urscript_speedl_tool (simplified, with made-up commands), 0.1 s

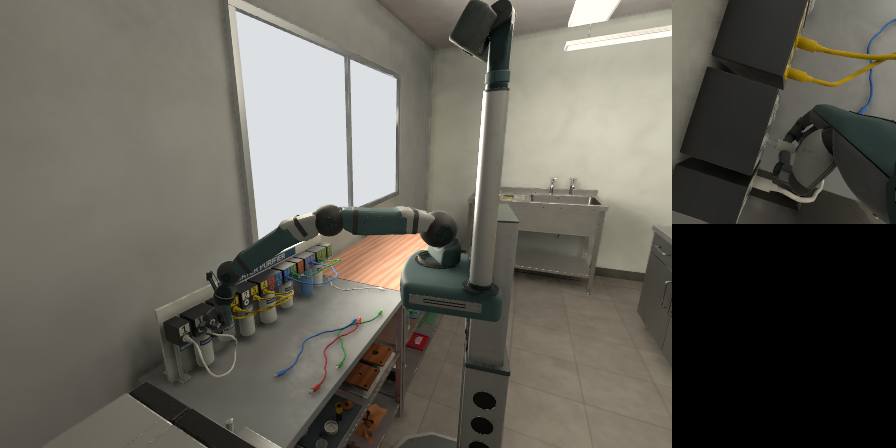R -457 595 918, -72 60 -36, 43 78 45, 0, tips 16 38 104, 19 59 107, 7 45 62. Base. Camera 768, -1 25 97, 100 4 0

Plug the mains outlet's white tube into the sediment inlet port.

speedl(in_tool([-0.040, 0.001, -0.015, 0.00, 0.00, 0.00]), a=5)
rq_move(255)
set_thumb([0.000, 0.000, 0.000])
set_index([0.000, 0.000, 0.000])
set_middle([0.000, 0.000, 0.000])
set_base([0.000, 0.000, 0.00])
